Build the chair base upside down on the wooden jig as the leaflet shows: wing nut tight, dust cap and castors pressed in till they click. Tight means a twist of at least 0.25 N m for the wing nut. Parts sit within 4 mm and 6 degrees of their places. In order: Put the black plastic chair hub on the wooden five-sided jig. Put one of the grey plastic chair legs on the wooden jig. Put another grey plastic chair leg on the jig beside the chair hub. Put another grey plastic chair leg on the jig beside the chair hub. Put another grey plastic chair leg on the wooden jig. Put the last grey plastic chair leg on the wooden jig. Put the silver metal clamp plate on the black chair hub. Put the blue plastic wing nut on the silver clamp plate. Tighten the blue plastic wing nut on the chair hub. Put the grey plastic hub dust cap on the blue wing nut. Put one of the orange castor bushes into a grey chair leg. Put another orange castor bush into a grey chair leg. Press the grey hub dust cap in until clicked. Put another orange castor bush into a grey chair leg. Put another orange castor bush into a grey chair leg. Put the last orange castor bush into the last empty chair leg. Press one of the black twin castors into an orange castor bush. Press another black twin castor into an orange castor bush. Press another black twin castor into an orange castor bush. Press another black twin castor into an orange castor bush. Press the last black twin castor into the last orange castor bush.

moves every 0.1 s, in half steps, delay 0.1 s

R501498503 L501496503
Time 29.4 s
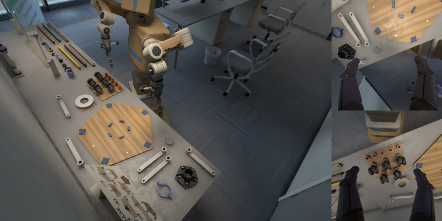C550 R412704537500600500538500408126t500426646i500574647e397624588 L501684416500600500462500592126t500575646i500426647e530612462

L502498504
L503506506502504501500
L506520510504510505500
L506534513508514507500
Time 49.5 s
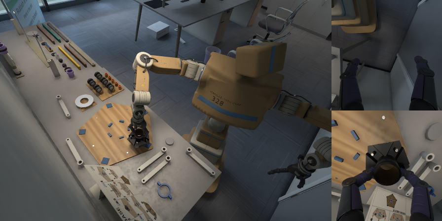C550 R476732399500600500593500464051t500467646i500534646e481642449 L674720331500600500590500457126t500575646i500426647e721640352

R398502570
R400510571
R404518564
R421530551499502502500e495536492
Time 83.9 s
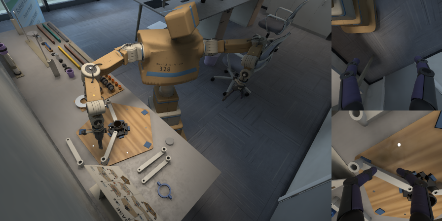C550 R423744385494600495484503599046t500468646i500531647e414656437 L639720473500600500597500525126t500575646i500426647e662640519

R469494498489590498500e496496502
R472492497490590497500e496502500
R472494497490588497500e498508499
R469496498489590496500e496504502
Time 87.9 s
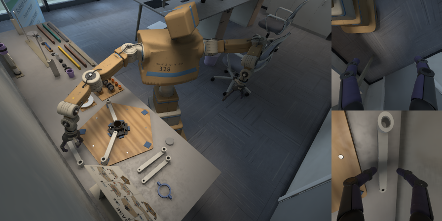C550 R382750378480597483426474438046t500468646i500531647e414669437 L639720473500600500597500525126t500575646i500426647e662640519

R503536506499500502500t500506500i500495500
R502540504t500506500i500495500
R502536504500500500500t500506500i500495500
R502526504t500506500i500495500
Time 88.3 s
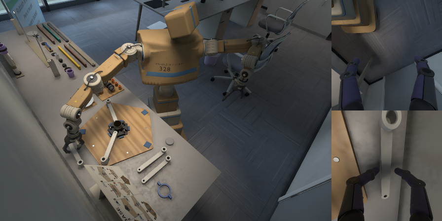C550 R383758378480597483426474438034t500476646i500526647e416673437 L639720473500600500597500525126t500575646i500426647e662640519

R501512503t500506500i500495500
Rt500506500i500495500
Rt500507497i500490497
Rt500520490i500470486
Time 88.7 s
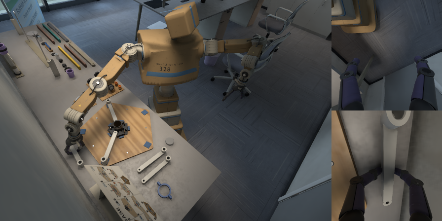C550 R383763378480597483426474438025t500481647i500522647e422677434 L639720473500600500597500525126t500575646i500426647e662640519

Rt500531481i500454471
Rt500534479i500452467
R501492505i500452468
R503476506e474484508
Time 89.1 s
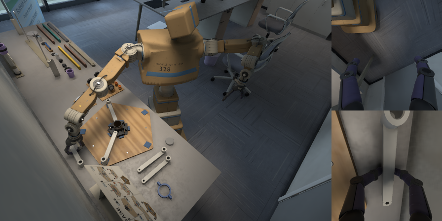C550 R383763378480597483426474438020t500484645i500520645e423677434 L639720473500600500597500525126t500575646i500426647e662640519

R503454506502496501500e451466520
R505436512507476504500e447454522
R510434522513456505500
R514442527519438507500
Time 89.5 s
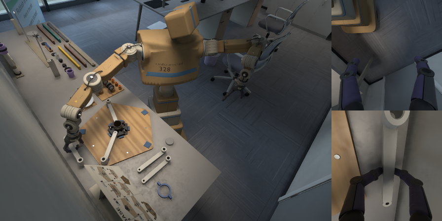C550 R383755379480597484431474432019t500484645i500520645e414670438 L639720473500600500597500525126t500575646i500426647e662640519

R518456529524424507500
R519468530525418505500
R517474533526414504500
R517480533524414503500
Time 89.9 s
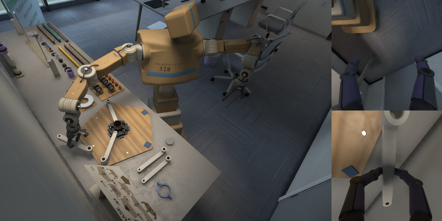C550 R386745384482598489478485403019t500484645i500520645e408663442 L639720473500600500597500525126t500575646i500426647e662640519

R518484532524416503500
R518486529523416500500e503476495
R518488529522414499500e501466498
R517488531523414497500e502470501 Le501498498
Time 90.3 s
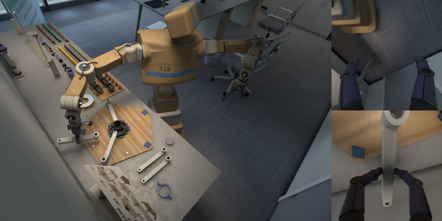C550 R390742391485599496542503409019t500484645i500520645e406659444 L639720473500600500597500525126t500575646i500426647e662640519

R516490532521414496500e504480500
R516492532521414496500
R517492531520414493500
R517496531519416491500
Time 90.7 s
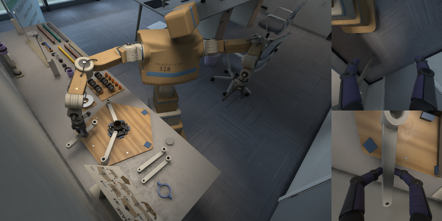C550 R393741397488599503589512456019t500484645i500520645e405654445 L639720473500600500597500525126t500575646i500426647e662640519

R517494531519414491500
R517496531518414490500
R517496531517414487500
R517498531517414487500
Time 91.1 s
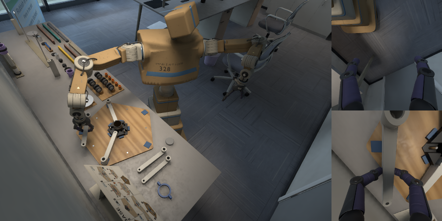C550 R397741403491599510598507520019t500484645i500520645e404653446 L639720473500600500597500525126t500575646i500426647e662640519

R517498531516414484500e508488495
R517500531516414481500
R517502531516414481500
R517504531514416480500
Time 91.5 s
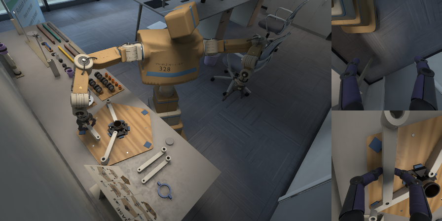C550 R400741410493598517565491576019t500484645i500520645e404651447 L639720473500600500597500525126t500575646i500426647e662640519

R516506528514422480500
R514512524511430481500
R511514521507442483500
R509518517507460488500
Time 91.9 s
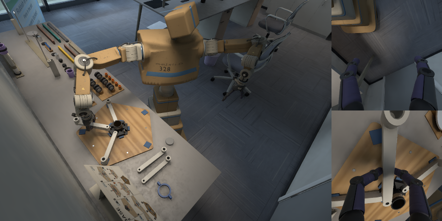C550 R404744416496597524508477597019t500484645i500520645e404651446 L639720473500600500597500525126t500575646i500426647e662640519

R505520512504474493500
R503510506500488496500
hold
R501496503
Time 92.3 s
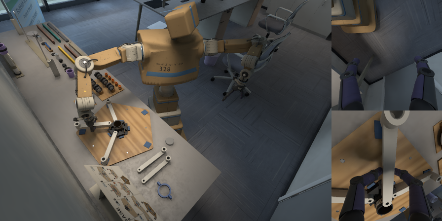C550 R405748418496596526486474595019t500484645i500520645e404653446 L639720473500600500597500525126t500575646i500426647e662640519

hold
hold
hold
R500496500
hold
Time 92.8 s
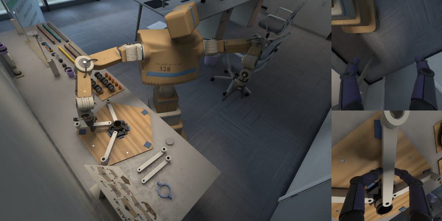C550 R405748418497597526486474595019t500484645i500520645e404653446 L639720473500600500597500525126t500575646i500426647e662640519

hold
R499496502
hold
hold
hold
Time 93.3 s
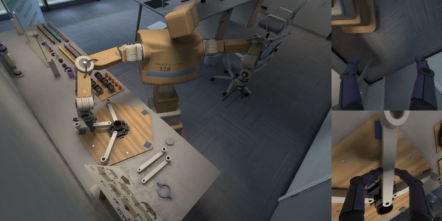C550 R405748418497597526486474595019t500484645i500520645e404653446 L639720473500600500597500525126t500575646i500426647e662640519

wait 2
R502500501492500502500
R504502500485500503500
R504502500488500500500
R502504501496500500500
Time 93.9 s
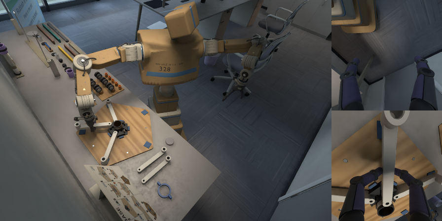C550 R405749417496598519486480597019t500484645i500520645e401653449 L639720473500600500597500525126t500575646i500426647e662640519

R499512502
R499516502e500520496
R501518503
R501518503
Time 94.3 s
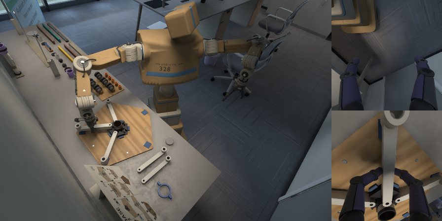C550 R405752417496598519486481597019t500484645i500520645e401656449 L639720473500600500597500525126t500575646i500426647e661640519

R501518503
R501518503
R501514503
R502508501
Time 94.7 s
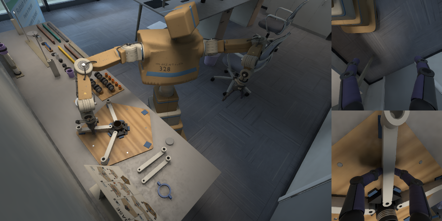C550 R405758417496598519486481597019t500484645i500520645e402658448 L639720473500600500597500525126t500575646i500426647e662640519

R501502503
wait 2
Rt500518492i500472488
Rt500499500i500499500
Rt500498500i500502500
Rt500496500i500504500
Rt500488500i500510500
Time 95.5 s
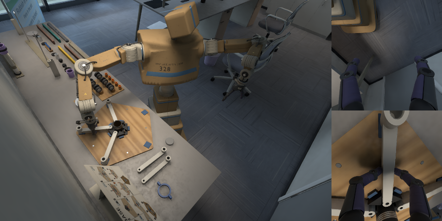C550 R405759417496598519486481597024t500482645i500522646e402659448 L639720473500600500597500525126t500575646i500426647e662640519

Rt500485500i500512500
Rt500489501i500507501
R501492503t500496500 Lt500493500i500507500
R501474503 Lt500488500i500512500
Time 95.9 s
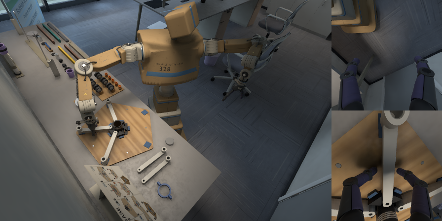C550 R405759417496598519486481597045t500470645i500531646e402659448 L639720473500600500597500525126t500575646i500426647e661640519

R502452501498498499500 Lt500488500i500512500
R508424502498492499500 Lt500491500i500511500
R520404505499482497500 Lt500493500i500511500
R543396509500464493500 Lt500495500i500511500
